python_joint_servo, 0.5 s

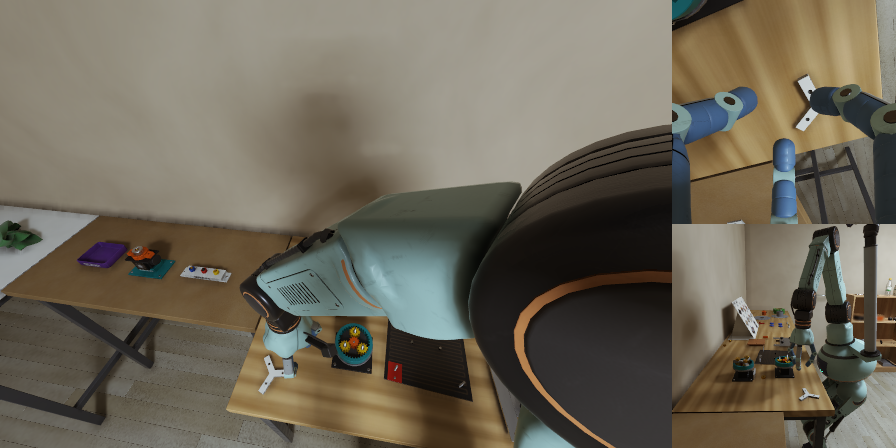R joints -48 14 118 -11 42 -66, 261 300 108, 0 0 -100, -53 85 0, 42, tips 0 -30 146, 25 15 147, -25 14 147. Torso joints 215. Base. Camera 59 210 669, 74 0 -68, 0 -100 0
arm.servo_j([-0.830, 0.239, 2.067, -0.199, 0.726, -1.161])
arm.gripper.move(0.042)
arm.move_thumb(0.000, -0.030, 0.146)
arm.move_index(0.025, 0.015, 0.147)
arm.move_middle(-0.025, 0.014, 0.147)
torso.move(0.215)
base.move(0.000, 0.000, 0.000)

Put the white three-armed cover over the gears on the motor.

arm.servo_j([-0.930, 0.387, 1.981, -0.226, 0.675, -1.429])
arm.gripper.move(0.035)
arm.move_thumb(0.000, -0.028, 0.147)
arm.move_index(0.025, 0.014, 0.146)
arm.move_middle(-0.025, 0.014, 0.146)
